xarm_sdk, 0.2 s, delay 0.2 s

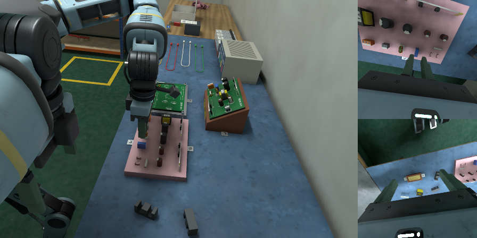R 317 -181 221, 0 0 -100, 0 100 0, 110. L 407 131 71, 0 0 -100, -1 -100 0, 19. Base. Camera 499 -446 545, 2 81 -59, 99 5 9
right.set_servo_cartesian([317.4, -180.9, 220.9, 180.0, 0.0, 180.0])
right.set_gripper_position(850)
left.set_servo_cartesian([407.3, 130.9, 70.6, -180.0, 0.0, -0.6])
left.set_gripper_position(149)
base.move(0.0, 0.0, 0.0)

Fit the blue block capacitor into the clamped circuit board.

left.set_servo_cartesian([407.0, 130.9, 44.9, -180.0, -0.1, -0.8])
base.move(-0.1, 0.2, 0.0)
